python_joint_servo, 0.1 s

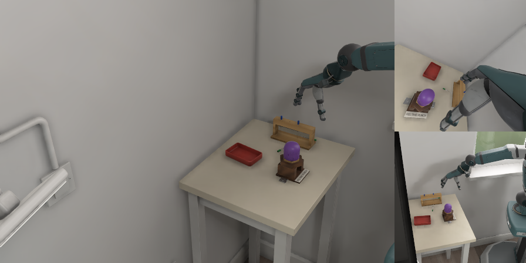R joints 1 1 108 33 5, 570 13 229, 2 5 -100, 100 -8 1, 96, tips 15 -12 123, 21 106 124, 4 106 125. Torso joints 473. Camera -292 991 923, 72 -46 -51, -56 -82 -5
arm.servo_j([0.010, 0.020, 1.882, 0.578, 0.088])
arm.gripper.move(0.096)
arm.move_thumb(0.015, -0.012, 0.123)
arm.move_index(0.021, 0.106, 0.124)
arm.move_middle(0.004, 0.106, 0.125)
torso.move(0.473)

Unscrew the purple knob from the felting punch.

arm.servo_j([0.008, 0.031, 1.936, 0.497, 0.218])
